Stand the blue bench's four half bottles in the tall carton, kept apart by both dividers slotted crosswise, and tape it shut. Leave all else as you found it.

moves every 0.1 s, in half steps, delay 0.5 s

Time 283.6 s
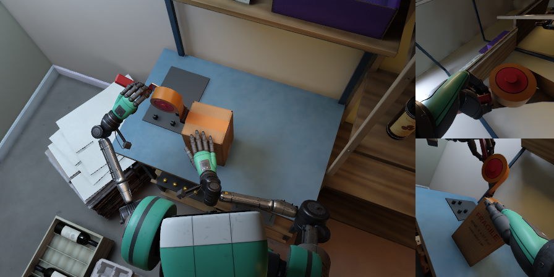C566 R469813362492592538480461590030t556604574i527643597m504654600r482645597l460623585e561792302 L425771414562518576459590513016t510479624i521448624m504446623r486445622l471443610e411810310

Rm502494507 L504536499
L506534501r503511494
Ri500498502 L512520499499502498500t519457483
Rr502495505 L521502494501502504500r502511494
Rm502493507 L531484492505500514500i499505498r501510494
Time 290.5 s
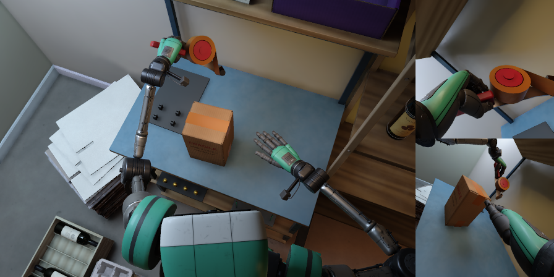C566 R534805358478593528443464574028t556604574i526641601m504653602r483642602l460623585e612759261 L456768457510582556467556424016t516476625i522445626m503446623r488446619l474446609e415787344

L585520487475474486500
L593522481475474486500
L598524477475474486500i500514494m500513492l499500501e560466510
L601526475476474488500e545454514
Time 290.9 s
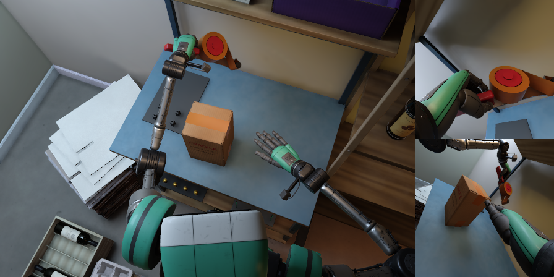C566 R534805358478593528443464574028t556604574i526641601m504653602r483642602l460623585e612759261 L469771458510590542488543411016t516476625i522444626m501446622r488447619l473447608e428784350

L595528474478474487500e544450512
L595528474478474487500t499463485l501502500e560450503
L587524476480476487500
L569518479484482489500
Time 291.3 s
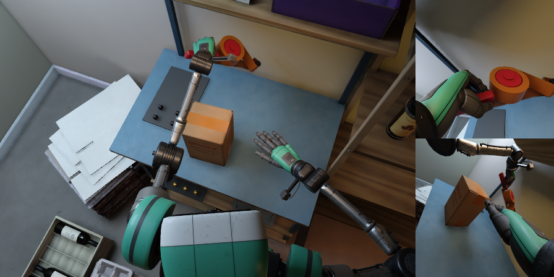C566 R534805358478593528443464574028t556604574i526641601m504653602r483642602l460623585e612759261 L487776454512596526509525404016t516476625i520444625m505446622r488447619l473447608e444779353

L545508487490490493500
L520502493
L503498498500498497500
hold
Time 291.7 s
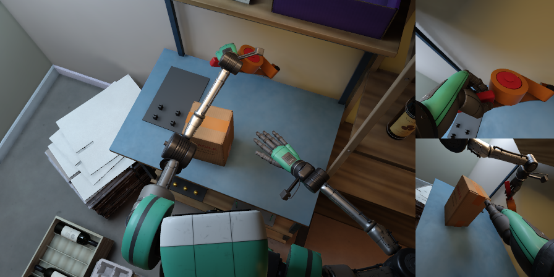C566 R534805358478593528443464574028t556604574i526641601m504653602r483642602l460623585e612759261 L508783449516598512528507404016t515476625i521444626m504445622r488447619l473448609e455769355

hold
hold
hold
B500496493
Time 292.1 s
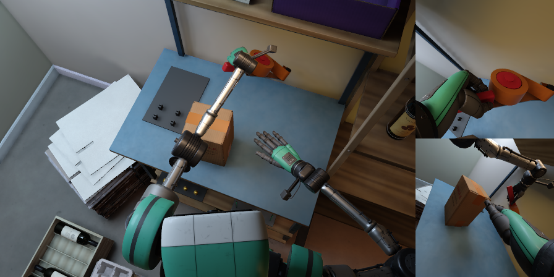C566 R535805358478593528443464574028t556604574i526641601m504653602r483642602l460623585e612759261 L516786446519598507535500406016t515475625i521444626m504445622r488447619l473448609e464762354

B499488478
B496478459
B494471446
B494468440
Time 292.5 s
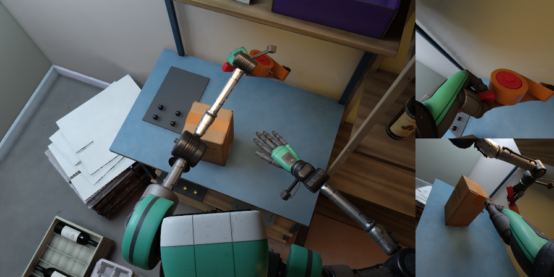C566 R534805358478593528443464574028t556604574i526641601m504653602r483642602l460623585e612759261 L516786446519598507535500406016t515475624i521444626m504445622r488447619l473448609e464763354

B495469442
B495474452
B497484469
hold
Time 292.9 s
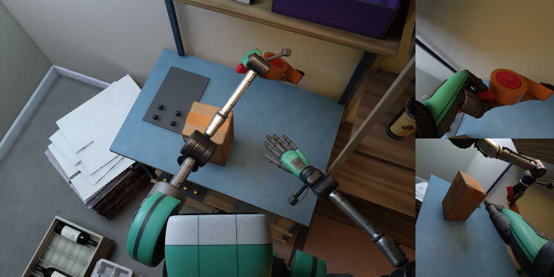C566 R546805352481594529449465579028t556604574i526641601m504653602r483642602l460623585e615759252 L534786442520598505527499404016t515475624i521444626m504445622r488447619l473448609e473763353

R498502507
hold
hold
hold
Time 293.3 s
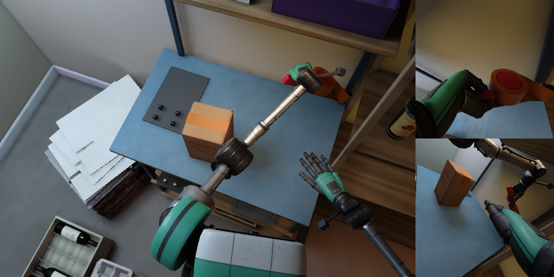C566 R570805333484593533462464585028t556604574i526641601m504653602r483642602l460623585e622759225 L572785424520598503512501401016t515475624i521444626m504445622r488447619l473448609e498763347

hold
hold
hold
hold
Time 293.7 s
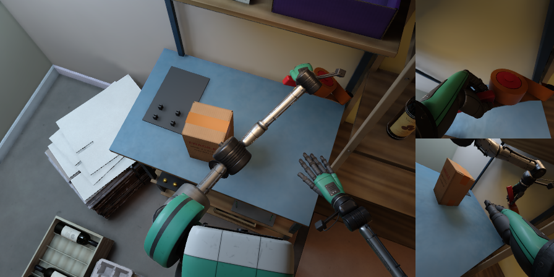C566 R569805334486594532463465586028t556604574i526641601m504653602r483642602l460623585e622759220 L572786424521598502511500401016t515475624i521444626m504445622r488447619l473448609e502761346

hold
R509502498
R504506499e499516508 L504504502
R503520500e498538507 L500518503i499515494m501513494r500502500l499499500e491536504
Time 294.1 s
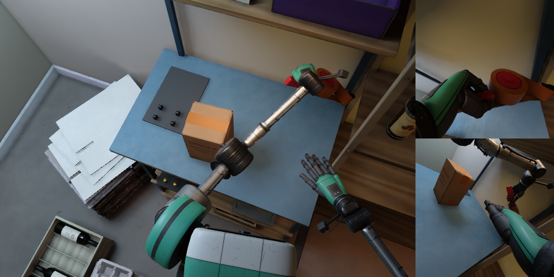C566 R569804333486593533463464586028t556604574i526641601m504653602r483642602l460623585e623758220 L572785423521598503511500401016t515475624i521444626m504445622r488447619l473448609e503761345

R503538500e496558505 L502538503e494556505
R507550500e496568505 L510550503500500500500e495566504
R507550500e499568506 L510550503t500463485m499512494r500503499e495570506
R506542501e500560507 L507542502e493568508
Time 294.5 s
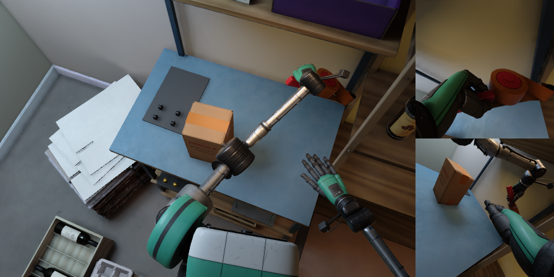C566 R571805333485593533463464586028t556604574i526641601m504653602r483642602l460623585e623758220 L574785423520598503511500401016t515475624i521444626m504445622r488447619l473448609e503761345

R503536500e502554509 L504532502e492562509
R502534499e502552509 L502532503e493560508
R503538498498500501500e502554509 L504534502e493562508
R506538498e502554509 L506536501i499516493m499513494r501504499e494562509
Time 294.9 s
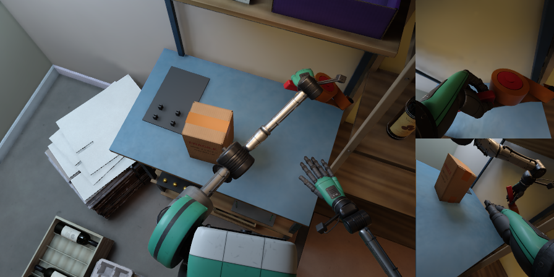C566 R570813333486594532463465586028t556604574i526641601m504653602r483642602l460623585e622768219 L573794423520598502511500401016t515475624i521444626m507445622r488446620l473448609e504768345

R506538501e502554509 L508536501e496562508
R504538502e502554509 L507536502e496564508
R503540500e500558507 L504536502m503514492r501504498e498566507
R503538498e500560507 L503534500e498566507
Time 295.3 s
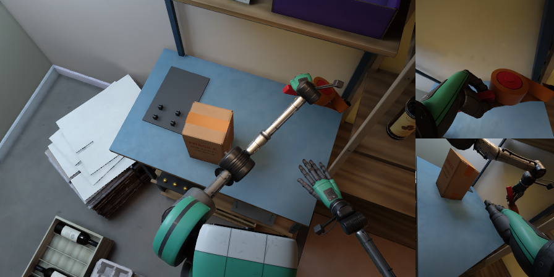C566 R570820333486593532463464586028t556604574i526641601m504653602r483642602l460623585e622779219 L573802423520598502512500401016t515475624i521444626m505445622r487447620l473447609e505779345

R504530499502500499500e500558507 L504524499e499562506
Re500548507 Le501548504
R504504499 L503496500
hold
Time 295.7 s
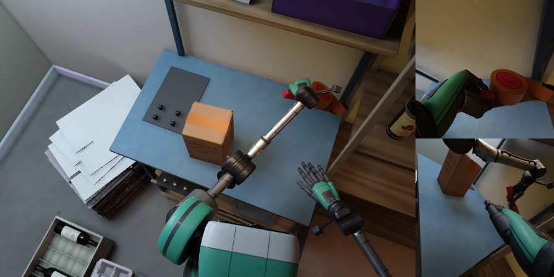C566 R570828333485594532463465586028t556604574i526641601m504653602r483642602l460623585e622789219 L573810423520598502512500401016t515475624i522444626m502445622r488448620l472447609e506790346

hold
hold
L510522513502506499500
R504504499 L515540526500512497500m504515493r500503499e478510517
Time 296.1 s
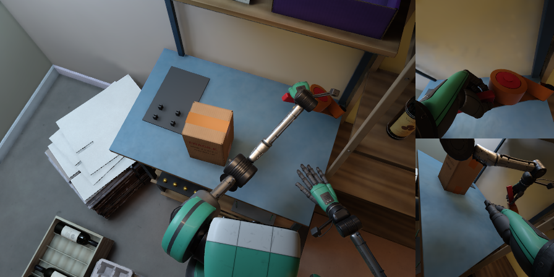C566 R570833333486593533463464586028t556604574i526641601m504653602r483642602l460623585e622799219 L573814423520598502512500401016t515475624i522444626m501446622r488448620l472447609e508800347

L516556535500514497500e477506519
L514560539500516497500
L513560530500514497500
L507554522500508497500
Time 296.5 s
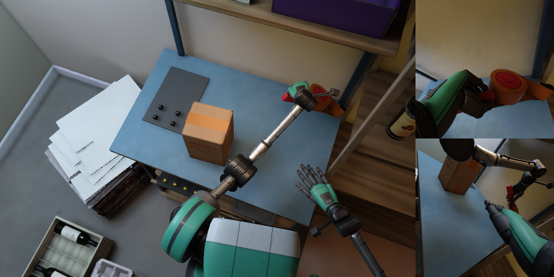C566 R570832333486593533463464586028t556604574i526641601m504653602r483642602l460623585e622799219 L573813423520598503511500401016t515475624i522444626m501446622r488448620l472447609e508800347

L497552512
L488552507
L481552504502500499500
L477550502
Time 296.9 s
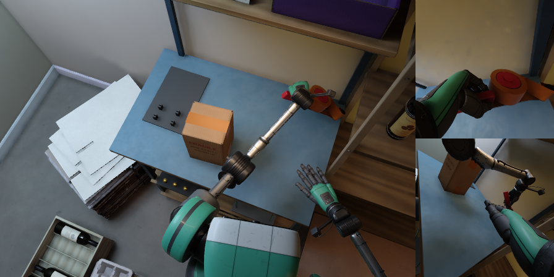C566 R570832333486594532463465586028t556604574i526641601m504653602r483642602l460623585e622799219 L575825430521598500500500400016t515475624i522444626m502446622r487448620l472447609e506799349

L477550502t499463485i498517493m503514493r501505498
L481550502
L487546502i498516493m503514492r501508496l502502499
L490542503
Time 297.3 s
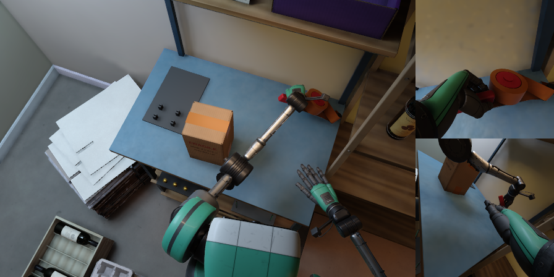C566 R570833333486594533463465586028t556604574i526641601m504653602r483642602l460623585e622799219 L573836432521598499498500400016t515475624i522444626m502446622r487448621l472447609e504802349

L490540503502500503500
L491540502
L491540502
L492536503501498504500i500515494r502510495
